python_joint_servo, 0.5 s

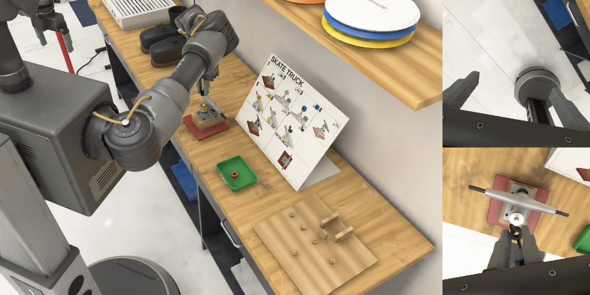R joints 101 7 -120 65 -69 22 -26, 630 -143 168, -1 0 -100, -10 -100 0, 18. L joints 122 47 -116 102 -84 21 141, 509 376 305, 0 0 -100, 0 -100 0, 110. Torso joints 755. Base. Camera -386 -660 1024, 64 28 -71, 40 -92 -1
right.servo_j([1.759, 0.130, -2.086, 1.136, -1.200, 0.377, -0.446])
right.gripper.move(0.018)
left.servo_j([2.135, 0.812, -2.030, 1.779, -1.461, 0.363, 2.469])
left.gripper.move(0.110)
torso.move(0.755)
base.move(0.000, 0.000, 0.000)

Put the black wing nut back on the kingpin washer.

right.servo_j([1.684, 0.126, -2.099, 1.111, -1.147, 0.324, -0.448])
right.gripper.move(0.009)
